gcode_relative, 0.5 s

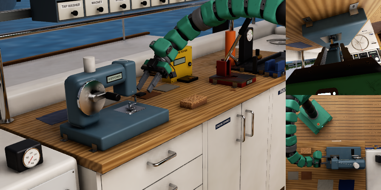R 702 -287 1015, 55 55 -63, -70 71 0, 44. Camera 782 1324 1471, -4 -96 -29, -100 6 -5

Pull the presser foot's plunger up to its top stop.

G91 G1 X15.9 Y19.8 Z-17.1 A0.0 B0.0 C0.0 S40.3
